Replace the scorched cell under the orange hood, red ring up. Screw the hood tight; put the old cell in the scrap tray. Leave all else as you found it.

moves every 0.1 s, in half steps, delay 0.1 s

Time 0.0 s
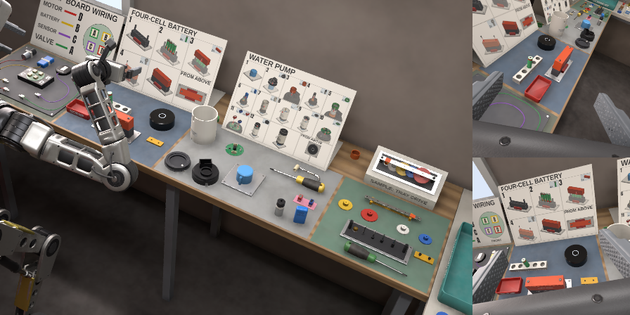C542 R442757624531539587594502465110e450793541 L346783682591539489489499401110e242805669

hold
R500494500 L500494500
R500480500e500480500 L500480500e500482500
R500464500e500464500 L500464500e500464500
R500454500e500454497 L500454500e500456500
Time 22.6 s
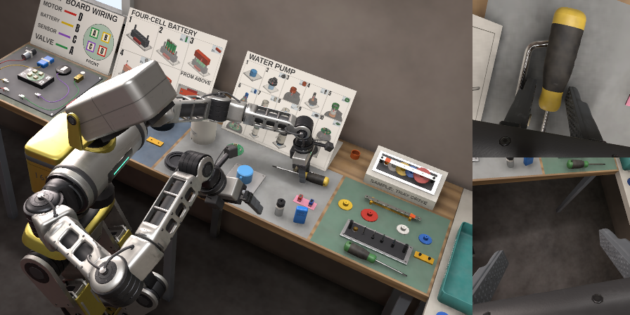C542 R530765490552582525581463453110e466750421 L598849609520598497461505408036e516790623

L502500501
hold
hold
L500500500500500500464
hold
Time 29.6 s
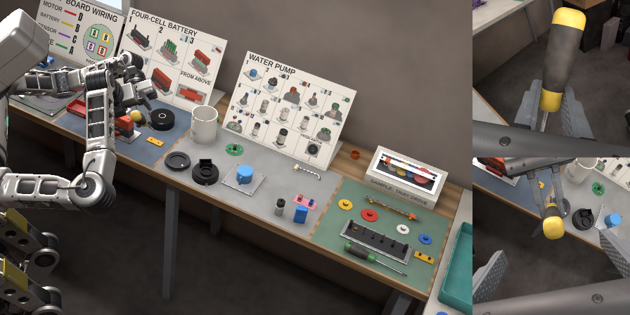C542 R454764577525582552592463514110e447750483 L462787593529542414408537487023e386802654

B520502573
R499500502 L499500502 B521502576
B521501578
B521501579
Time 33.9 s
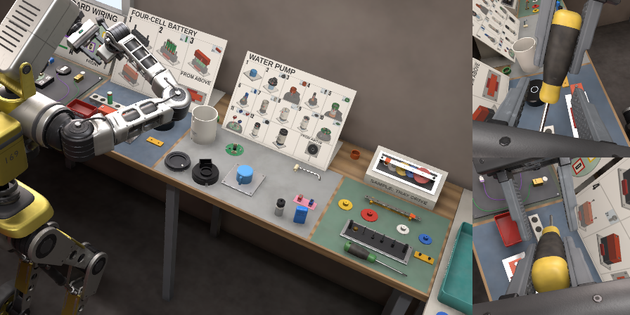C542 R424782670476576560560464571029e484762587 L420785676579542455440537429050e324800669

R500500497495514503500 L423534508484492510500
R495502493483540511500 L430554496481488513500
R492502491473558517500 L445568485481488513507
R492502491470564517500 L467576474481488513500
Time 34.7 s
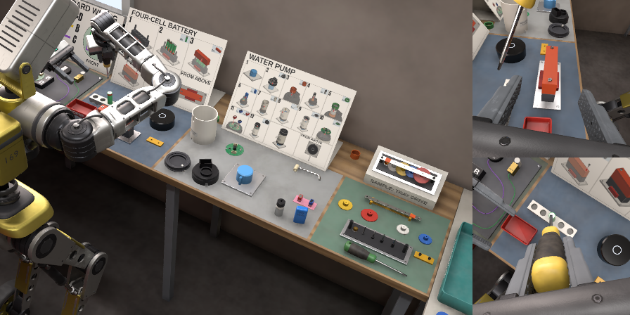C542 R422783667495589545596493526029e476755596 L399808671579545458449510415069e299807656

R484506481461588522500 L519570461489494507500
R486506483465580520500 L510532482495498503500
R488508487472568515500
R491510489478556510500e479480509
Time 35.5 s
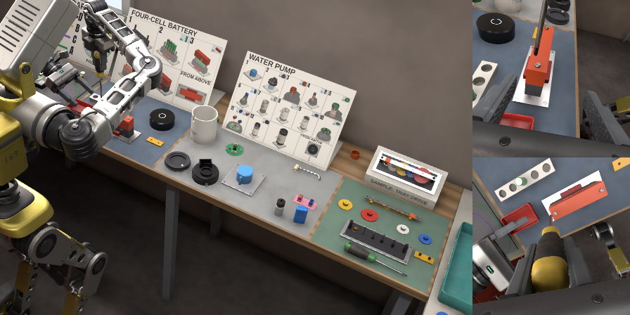C542 R417788661499600503571503429029e462749605 L403823663578546458453500412080e298812652

R500502500
R500500500500500500500
hold
hold
R500504500500550500500
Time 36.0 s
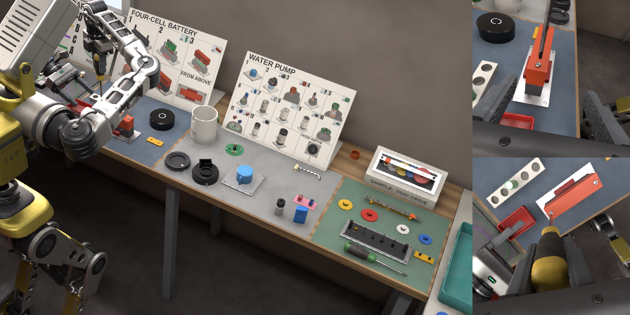C542 R418789661500600500565500424029e461750606 L403823663578546458453500412080e298812652

R500510500500598500500
R502514501500610500500
R502512501500600500500
R500512500500562500500
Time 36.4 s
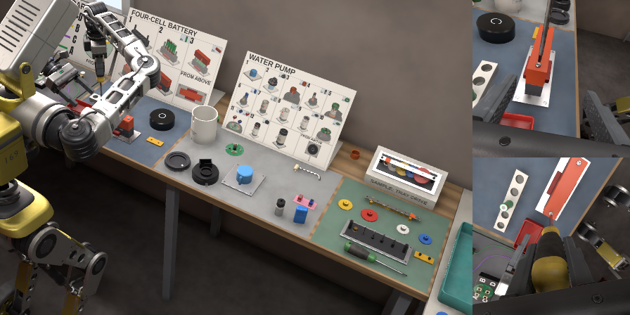C542 R418791661500600500514500401029e461749606 L403823663578546458453500412080e298812652

R500512500500512500500
R501508498500452500500
R500506500500406500500
R500506500500384500500
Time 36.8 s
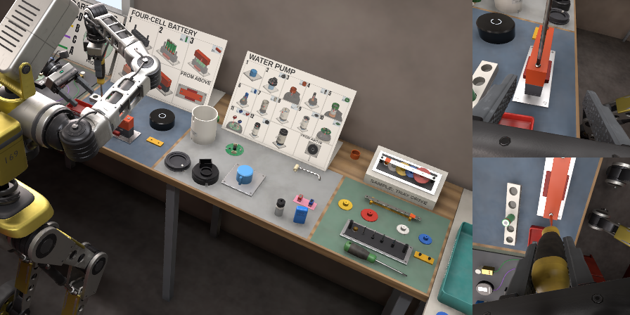C542 R418793661500600500502500400029e462750605 L403823663578546458453500412080e298812652

R500506500499380502500
R500506500499380502500
R500506500500378500500
R499506502500378500500
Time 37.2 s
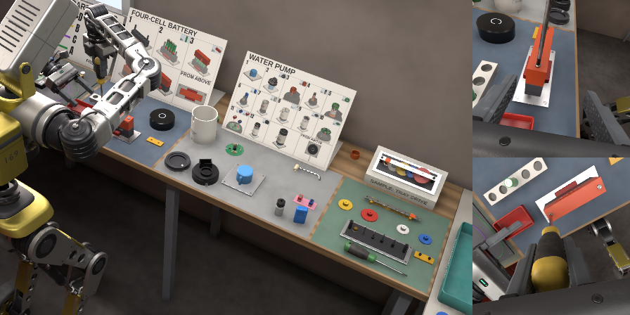C542 R418793661500600500577500437029e462752606 L403823663578546458453500412080e298812652

R499504502499380502500
R499504502499380502500
R499504502502380501500
R499504502500380503500
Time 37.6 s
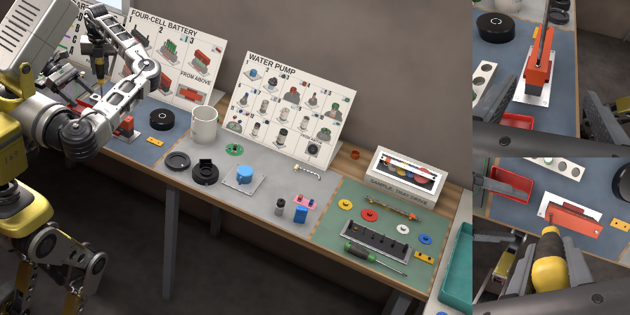C542 R418793661501600500598499522029e462753606 L403823663578546458453500412080e298812652

R499504502500380503500e503492497
R497504500500380503500
R497504500500380503500
R497504500499380502500
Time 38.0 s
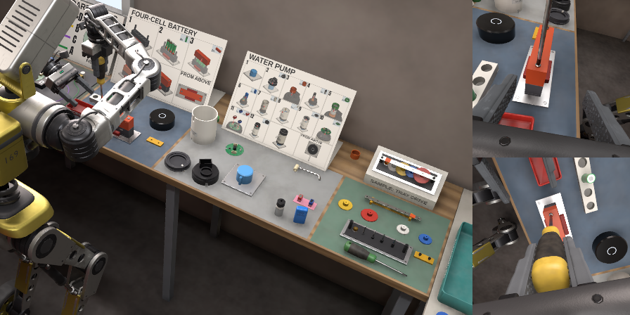C542 R418793661500600500544500590029e462752606 L403823663578546458453500412080e298812652

R497504500499380502500
R497504500499380502500
R497504500499380502500
R497504500499380502500
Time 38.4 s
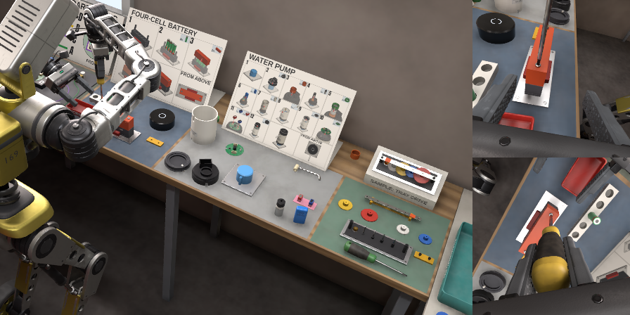C542 R418793661501600500457500590029e462753606 L403823663578546458453500412080e298812652

R498504499499382502500e504490495
R498504499500394503500
R498504499499414502500
R497504500499450502500
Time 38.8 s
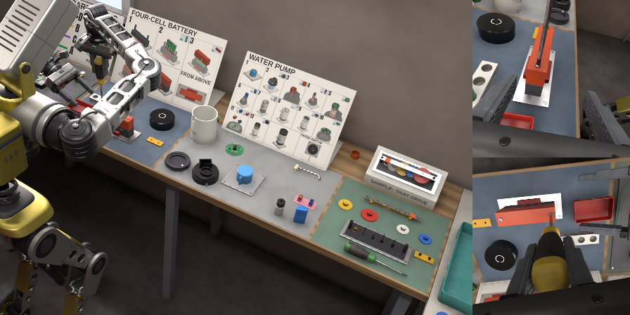C542 R418793661500600501404500527029e462752606 L403823663578546458453500412080e298812652

R498504499499482502500
R498504499
hold
hold
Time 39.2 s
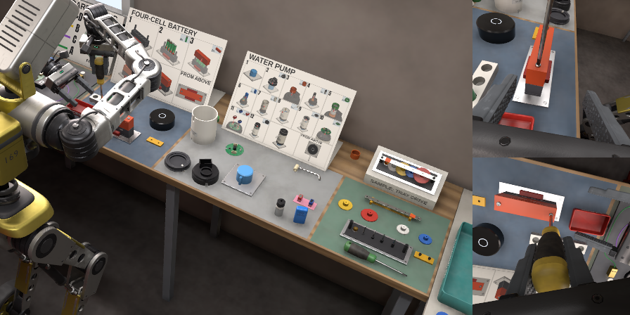C542 R418793661500600501400500505029e462753606 L403823663578546458453500412080e298812651

R500496500
R500488500499508502500
R500488500499550502500
R500496500500594500500
R502500501500614500500
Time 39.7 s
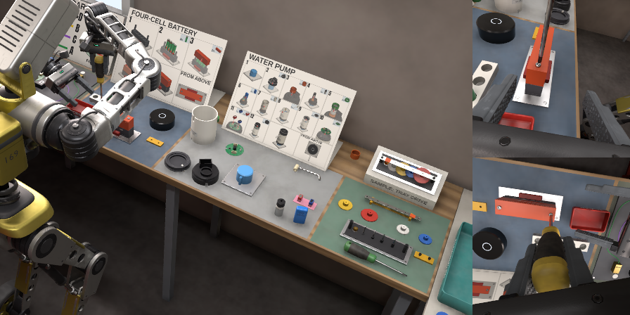C542 R418791661500600500402500521029e462752606 L403823663578546458453500412080e298812651

R502500501500618500500
R500500500500620500500e500486497
R500500500500618500500
R500500500500618500500
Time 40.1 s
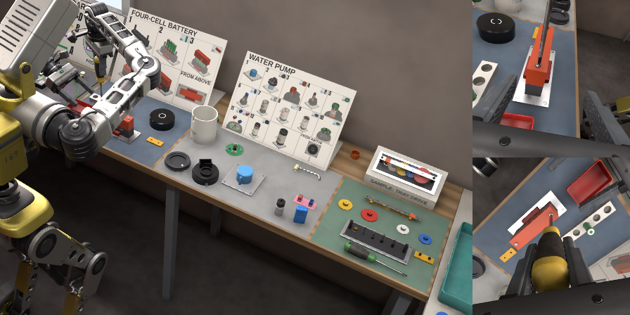C542 R418792661500600500454500589029e462750606 L403823663578546458453500412080e298812652

R500500500500618500500
R501500498500618500500
R501500498500620500500
R500500500500620500500
